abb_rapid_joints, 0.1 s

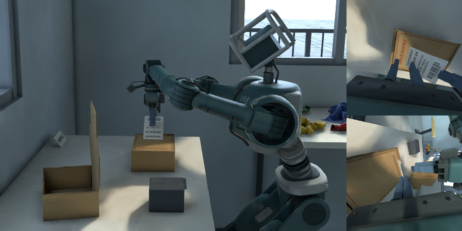R joints 86 59 -77 101 -42 62 32, 459 -125 189, 0 86 -50, -1 50 86, 0. L joints 107 8 -87 77 -74 99 -109, 460 -22 184, 0 0 -100, 0 -100 0, 28. Torso joints 252. Base. Camera 374 1968 668, 0 -97 -22, -100 -1 1
T_ROB_R: MoveAbsJ [86.1,59.3,-76.7,101.0,-42.5,61.8,32.3], vmax, fine, tool0;
T_ROB_R: g_MoveTo 0.0;
T_ROB_L: MoveAbsJ [107.5,7.8,-87.1,77.2,-74.4,98.8,-109.1], vmax, fine, tool0;
T_ROB_L: g_MoveTo 28.5;
Set_torso [252.3];
Set_base [0.0,0.0,0.0];

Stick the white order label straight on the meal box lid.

T_ROB_R: MoveAbsJ [83.5,59.6,-77.0,100.1,-42.6,61.4,29.1], vmax, fine, tool0;
T_ROB_R: g_MoveTo 0.2;
T_ROB_L: MoveAbsJ [107.5,7.8,-87.2,77.2,-74.4,98.8,-109.1], vmax, fine, tool0;
Set_base [0.0,0.1,0.0];
